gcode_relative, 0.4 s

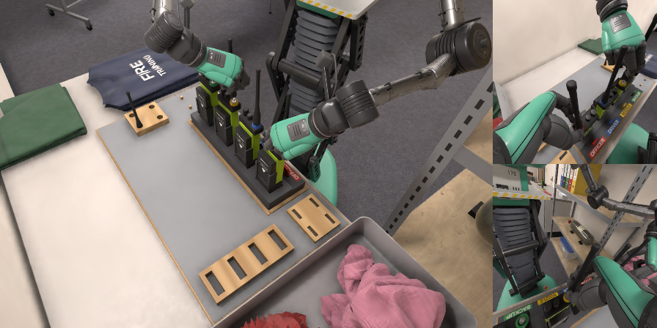R 391 -5 262, -34 -13 -93, -47 88 5, 8, tips 15 34 125, 24 55 125, 7 59 125, -10 43 56, -22 42 51. L 447 193 235, -40 -28 -87, -77 61 16, 19, tips 14 -29 125, 24 -63 125, 6 -62 125, -9 -40 57, -22 -41 51. Base. Camera 888 441 786, -48 -39 -79, -63 78 0

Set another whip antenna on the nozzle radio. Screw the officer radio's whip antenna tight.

T1 G91 G1 X0.0 Y0.0 Z0.0 A0.0 B0.0 C0.0 S0.0
T2 G91 G1 X0.0 Y0.0 Z0.0 A0.0 B0.0 C0.0 S26.4
T2 M100 (thumb) 1.0 -0.1 0.0
T2 M100 (index) -0.3 -1.5 -0.1
T2 M100 (middle) 0.0 -1.0 0.0
T2 M100 (ring) -0.9 0.3 6.2
T2 M100 (little) -0.8 1.5 4.6
